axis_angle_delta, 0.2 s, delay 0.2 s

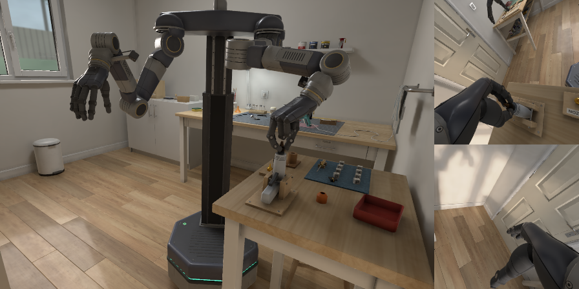R 472 -339 212, 0 0 -100, 100 0 0, 96, tips 15 -12 123, 21 106 124, 4 106 125, -13 107 122, -28 104 102. L 540 202 151, 0 0 -100, -22 98 0, 8, tips 15 -35 124, 24 -58 125, 6 -59 124, -10 -42 57, -22 -42 51. Base. Camera 1178 45 335, -96 -3 -28, -4 100 3

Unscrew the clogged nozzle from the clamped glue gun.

right position: 0.0 0.0 0.0; rotation: 0.73 0.68 0.00 0.1
left position: 0.1 -0.1 0.0; rotation: 0.00 0.01 1.00 43.0; gripper: 0.0; thumb: 0.2 -2.0 -0.8; index: -0.3 1.0 -0.4; middle: 0.0 1.0 -0.4; ring: -0.1 0.0 0.0; little: 0.0 0.0 0.0
base: 0.0 0.0 0.0
